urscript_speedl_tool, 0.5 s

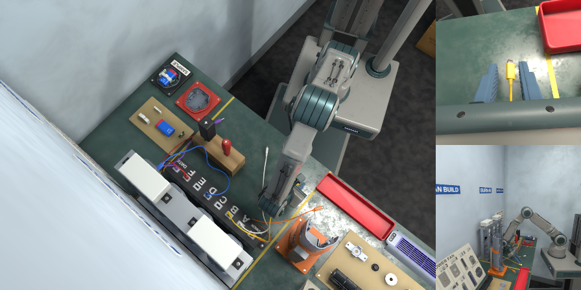R 209 1314 336, 47 74 48, 70 1 -71, 26. Camera 1351, -5 94 34, 100 5 0

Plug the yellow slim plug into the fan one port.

speedl(in_tool([-0.020, 0.004, 0.029, -0.03, -0.04, 0.06]), a=5)
rq_move(201)
